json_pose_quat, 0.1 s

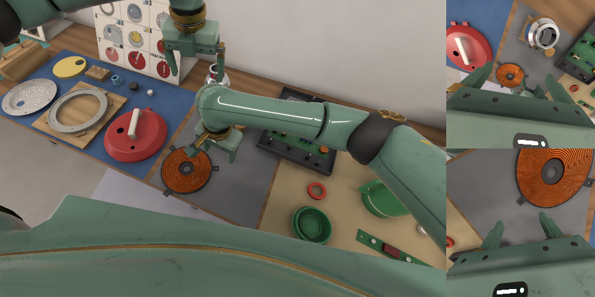R 365 69 88, 0 -1 -100, 31 95 -1, 74. L 499 151 251, 0 0 -100, 0 -100 0, 110. Base. Camera 119 12 586, 46 9 -88, 18 -98 0
{"right": {"position": [0.365, 0.069, 0.088], "rotation": [0.001, -0.158, -0.987, 0.005], "gripper": 0.074}, "left": {"position": [0.499, 0.151, 0.251], "rotation": [0.000, -1.000, 0.000, 0.001], "gripper": 0.110}, "base": [0.000, 0.000, 0.000]}

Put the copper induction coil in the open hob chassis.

{"right": {"position": [0.333, 0.107, 0.084], "rotation": [0.001, -0.162, -0.987, 0.004], "gripper": 0.076}, "left": {"rotation": [0.000, -1.000, 0.000, 0.000]}}
